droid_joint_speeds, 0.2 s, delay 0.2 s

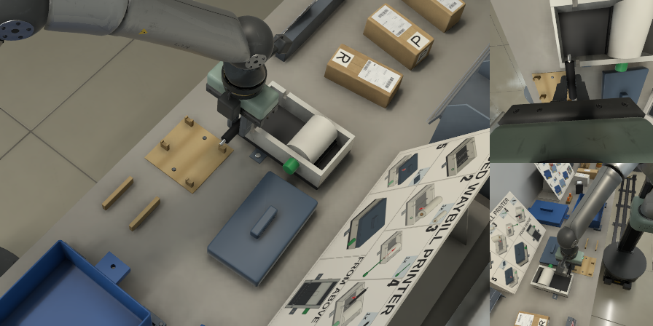R joints 45 46 10 84 -10 51 -32, 508 -371 77, -1 1 -100, 0 -100 -1, 15. Torso joints 471. Base. Camera -92 -783 1245, 41 27 -87, 62 -78 5

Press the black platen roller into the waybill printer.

[-0.11, 0.29, -0.01, -0.58, 0.00, 0.28, 0.03, 1.00, 0.000, 0.000, 0.000, 0.00]
